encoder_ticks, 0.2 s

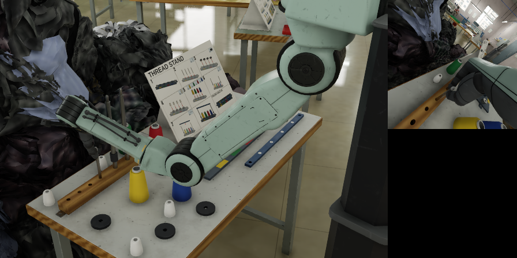R joints -21 35 75 -41 -98 70, 726 107 899, 4 -6 -100, 51 -86 8, 0, tips 19 42 148, 22 66 150, 8 52 82, -13 49 73. Torso joints 638. Camera -336 761 1695, 60 -62 -51, -72 -69 -1
1806,2445,2897,1580,928,2848,0,19,42,148,22,66,150,8,52,82,-13,49,73,638

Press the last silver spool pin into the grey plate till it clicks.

1806,2458,2927,1575,895,2819,0,20,54,145,24,54,146,8,52,78,-13,50,70,638
